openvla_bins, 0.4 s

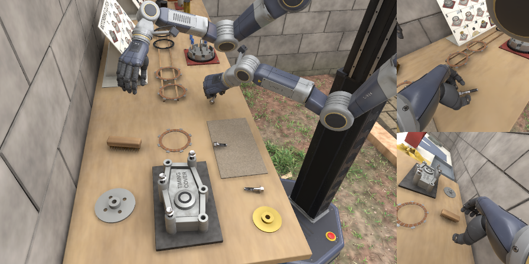R -197 -151 959, -10 87 48, -23 44 -86, 63, tips 15 8 125, 21 85 126, 4 86 125, -13 85 122, -28 88 109. L 66 -156 1145, 9 36 93, 98 15 -15, 17, tips 15 -24 124, 15 -70 125, 7 -43 74, -10 -40 66, -21 -39 59. Base. Camera 718, 1 -73 -68

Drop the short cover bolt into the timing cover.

128 128 128 128 128 128 167 128 128 128 128 128 128 128 128 128 128 128 128 128 128 128 128 133 133 129 128 127 45 128 128 128 128 128 128 128 128 128 128 128 128 128 128 128 128 128 128
